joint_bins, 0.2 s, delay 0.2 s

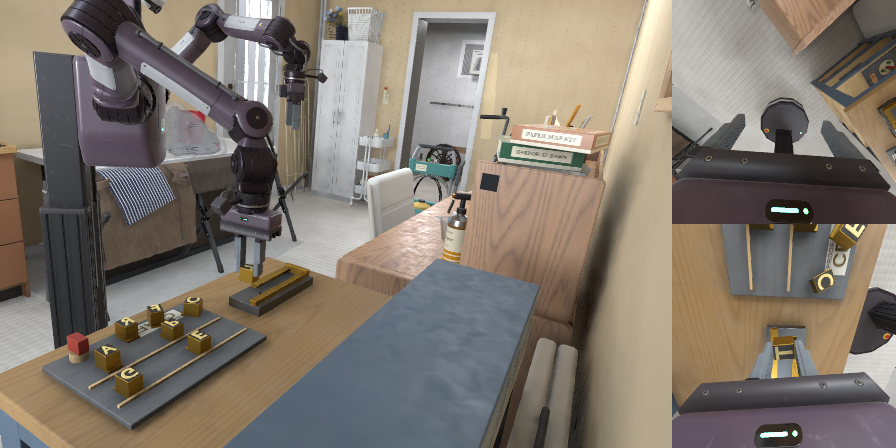R joints -2 119 -26 105 -55 21 52, 350 -534 95, 0 0 -100, -80 60 0, 29. L joints 142 6 -126 80 -74 55 155, 510 47 330, 0 0 -100, 0 -100 0, 110. Torso joints 721. Base. Camera 288 -1376 456, 25 92 -29, 97 -24 9

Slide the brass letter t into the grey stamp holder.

127 125 130 128 128 126 133 41 128 128 128 128 128 128 128 255 128 128 128 128
